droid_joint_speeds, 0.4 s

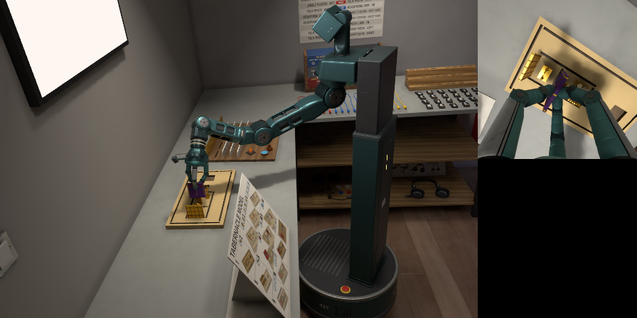R joints -51 65 54 40 -90 118, 427 546 131, 9 19 -98, 50 -86 -13, 3, tips 0 -14 153, 7 4 149, -7 4 152. Torso joints 529. Base. Camera -585 1521 992, 54 -69 -48, -82 -57 -11

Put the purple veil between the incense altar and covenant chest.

[0.00, 0.01, 0.00, 0.00, -0.01, 0.01, 1.00, 0.000, 0.000, 0.000, 0.000, 0.000, 0.000, 0.000, 0.000, 0.000, -0.083, 0.000, 0.000, 0.000]
